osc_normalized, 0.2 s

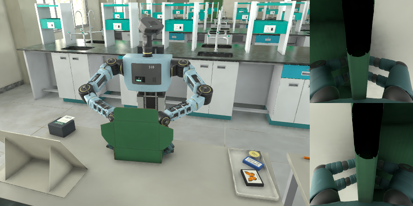R 491 -105 -1, 0 -3 -100, 2 100 -3, 11, tips 19 -10 106, 19 17 109, -19 17 109, -19 -9 106. L 493 148 0, 1 3 -100, 1 100 3, 7, tips 19 9 106, 19 -15 108, -19 -15 108, -19 9 106. Base. Camera 1546 243 771, -91 -12 -40, -13 99 -1

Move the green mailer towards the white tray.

[0.007, 0.029, 0.056, 0.169, -0.002, 0.013, 0.91, 0.000, 0.006, 0.010, 0.000, -0.012, 0.000, 0.000, -0.015, 0.000, 0.000, 0.007, 0.010, 0.004, -0.024, 0.050, -0.170, 0.006, 0.001, 1.00, 0.000, -0.048, -0.033, 0.000, 0.079, -0.067, 0.000, 0.080, -0.068, 0.000, -0.067, -0.057, 0.000, 0.000, 0.000]
